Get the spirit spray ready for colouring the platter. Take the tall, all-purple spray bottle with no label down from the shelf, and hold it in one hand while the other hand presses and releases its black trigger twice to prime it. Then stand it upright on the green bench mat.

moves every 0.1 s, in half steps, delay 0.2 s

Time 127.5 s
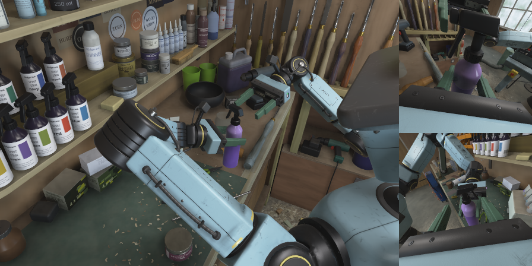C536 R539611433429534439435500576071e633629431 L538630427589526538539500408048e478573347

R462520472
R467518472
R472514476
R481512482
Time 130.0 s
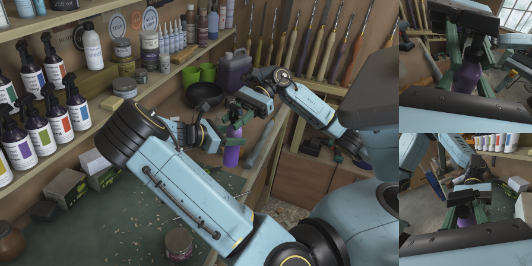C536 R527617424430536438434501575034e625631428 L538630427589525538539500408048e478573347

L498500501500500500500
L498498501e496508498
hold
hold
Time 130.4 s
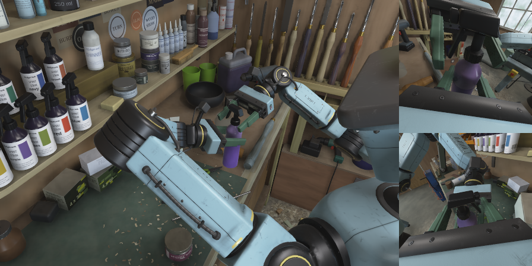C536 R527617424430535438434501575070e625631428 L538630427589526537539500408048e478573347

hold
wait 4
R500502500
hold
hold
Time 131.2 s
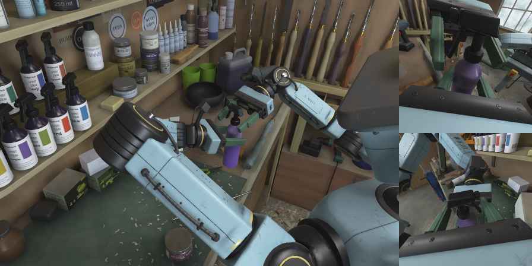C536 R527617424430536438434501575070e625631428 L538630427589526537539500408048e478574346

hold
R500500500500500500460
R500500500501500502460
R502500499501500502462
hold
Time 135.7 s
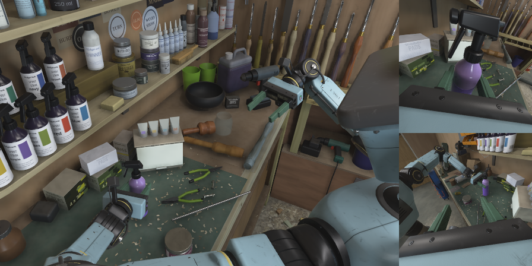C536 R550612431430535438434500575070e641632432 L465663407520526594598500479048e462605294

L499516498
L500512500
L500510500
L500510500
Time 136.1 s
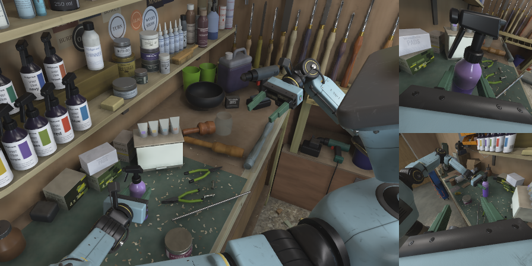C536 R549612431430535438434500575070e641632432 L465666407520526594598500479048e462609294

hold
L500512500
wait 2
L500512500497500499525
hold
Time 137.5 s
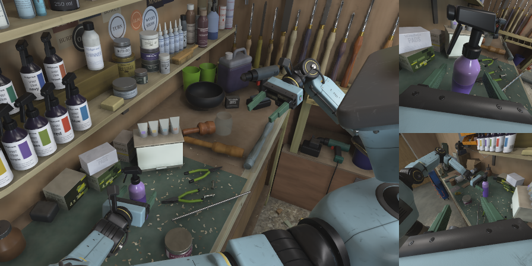C536 R549612431430535438434500575070e641632432 L465667404520526594598500479087e462606293

L485462435
L488464443
L492472455
L494480470
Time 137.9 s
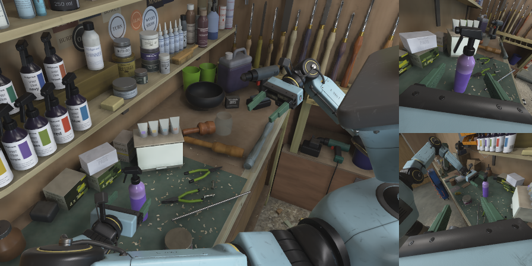C536 R550612431430535438434500575070e641632432 L462660390520526594598500479091e466589293

L496488483501500502500
hold
hold
L500500500
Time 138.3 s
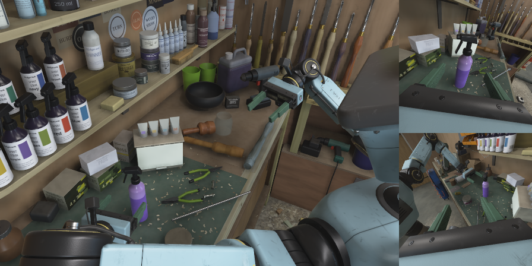C536 R550612431430535438434500575070e641632432 L460655383520526594598500479091e469581292

hold
hold
hold
hold
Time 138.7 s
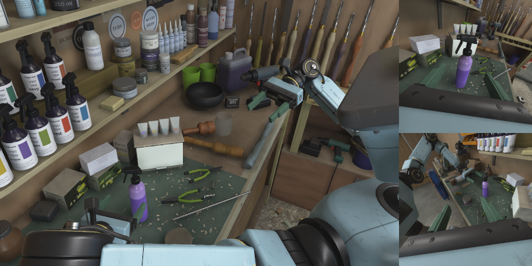C536 R549612431430535438434500575070e641632432 L460655383520526594598500479091e470581292

hold
hold
hold
hold
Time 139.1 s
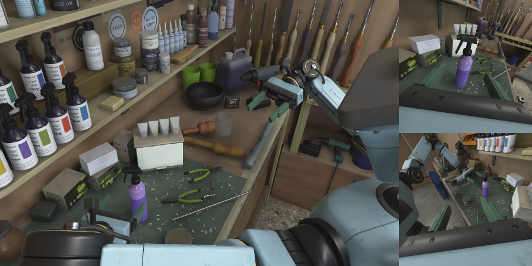C536 R550612431430535438434500575070e641632432 L460655383520526594598500479091e470581292

done
